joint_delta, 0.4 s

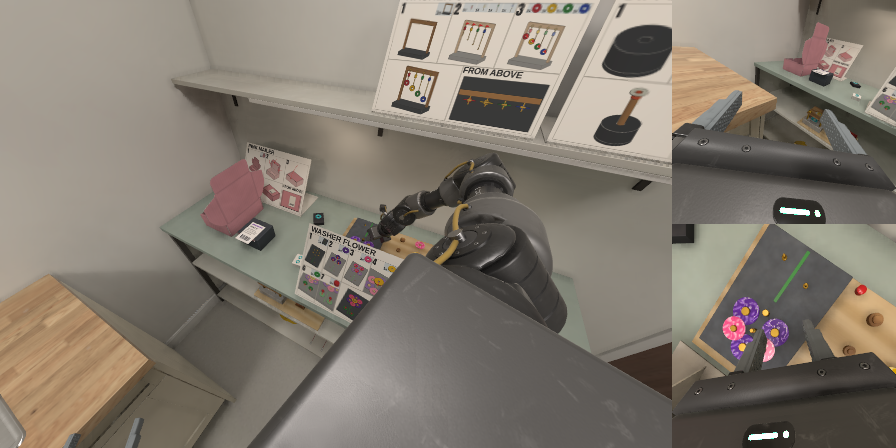R joints 41 77 -92 84 -14 -20 -63, 416 -660 90, 43 -23 -88, -47 -88 0, 51. L joints 15 51 -75 93 38 14 -136, 488 256 162, 81 -58 -7, -58 -81 -5, 110. Torso joints 945. Base. Head -48 45. Camera 104 -61 824, 47 -53 -71, -74 -67 0

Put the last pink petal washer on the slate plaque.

R429554488472562523596500 L500500500500500499500500 B500500500
